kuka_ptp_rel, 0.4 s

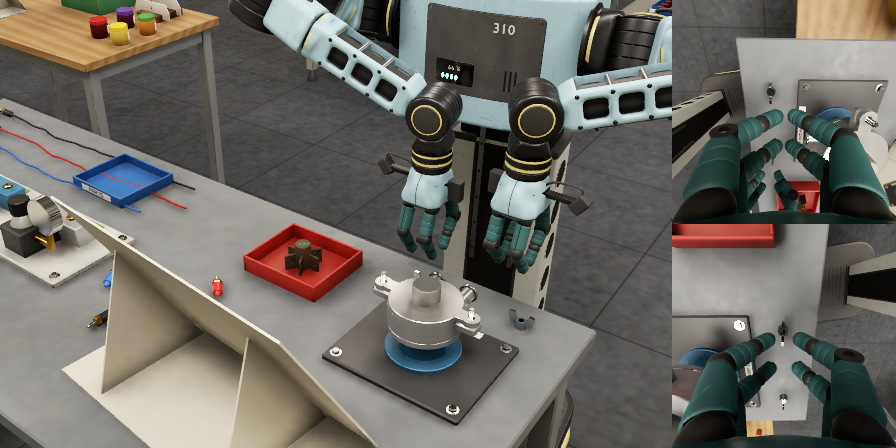R joints 111 11 -115 113 -78 64 102, 337 16 84, 0 1 -100, -99 13 0, 17, tips 18 -17 131, 19 17 131, -19 16 131, -19 -16 131. L joints 116 51 -116 125 -81 76 62, 384 166 133, 2 -1 -100, 99 -13 2, 3, tips 19 11 129, 19 -8 128, -19 -9 128, -19 9 128. Torso joints 679. Base. Camera 1302 406 756, -74 -42 -52, -49 87 -1

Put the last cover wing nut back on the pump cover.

R: PTP_REL {A1 0.03, A2 -0.03, A3 0.01, A4 0.06, A5 -0.03, A6 -0.01, A7 0.10}
R: GRIP(17.8)
L: PTP_REL {A1 -3.46, A2 2.22, A3 -3.00, A4 2.34, A5 -6.27, A6 -2.82, A7 1.30}
L: GRIP(17.5)
L: SET_thumb({thumb_x 0.0, thumb_y 5.0, thumb_z 2.2})
L: SET_index({index_x 0.0, index_y -7.5, index_z 3.0})
L: SET_middle({middle_x 0.0, middle_y -7.3, middle_z 3.1})
L: SET_ring({ring_x 0.0, ring_y 7.3, ring_z 3.1})
